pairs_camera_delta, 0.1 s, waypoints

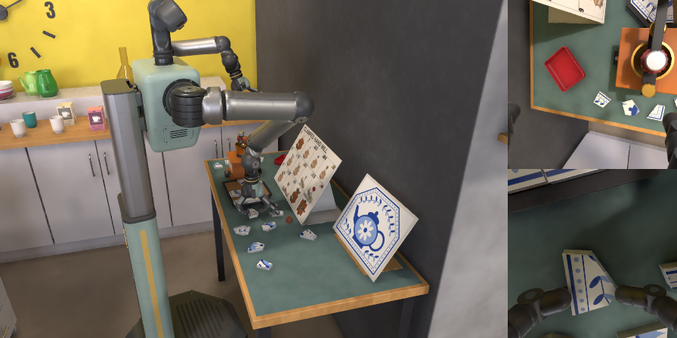R -1 181 1653, 4 90 43, 99 -9 9, 35, tips 0 -26 130, 23 100 131, 0 26 130, -23 97 134. L -24 -299 1942, 37 87 33, -91 40 -4, 126, tips 0 76 145, 23 -103 129, 0 -74 147, -23 -103 129. Base. Camera 903, -3 -90 -44

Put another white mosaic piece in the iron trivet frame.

R: position x=+0 y=-7 z=-2 rotation rx=-0.1 ry=+0.9 rz=+0.4 grip=-15 thumb thumb_x=+0 thumb_y=+16 thumb_z=-9 index index_x=+0 index_y=+5 index_z=-5 middle middle_x=+0 middle_y=-26 middle_z=-15 ring ring_x=+0 ring_y=+5 ring_z=-5 | L: position x=+0 y=+0 z=+0 rotation rx=+0.1 ry=+0.0 rz=+0.0 thumb thumb_x=+0 thumb_y=+0 thumb_z=+0 index index_x=+0 index_y=+0 index_z=+0 ring ring_x=+0 ring_y=+0 ring_z=+0 | base forward=+0 left=+0 turn_left=+0.0
